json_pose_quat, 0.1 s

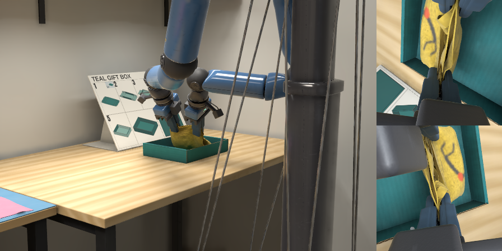R 371 -258 89, 28 -47 -84, -9 -88 47, 8. L 468 -264 92, 2 -56 -83, 8 82 -56, 8. Base. Camera -564 1299 414, 52 -84 -17, -85 -53 0
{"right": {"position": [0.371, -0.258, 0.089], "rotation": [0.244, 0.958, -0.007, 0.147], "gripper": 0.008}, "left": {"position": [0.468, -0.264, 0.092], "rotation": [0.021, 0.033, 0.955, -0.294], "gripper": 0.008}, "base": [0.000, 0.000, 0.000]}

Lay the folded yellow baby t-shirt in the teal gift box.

{"right": {"position": [0.372, -0.251, 0.082], "rotation": [0.241, 0.960, -0.011, 0.144], "gripper": 0.005}, "left": {"position": [0.469, -0.257, 0.085], "rotation": [0.020, 0.037, 0.955, -0.294], "gripper": 0.005}}
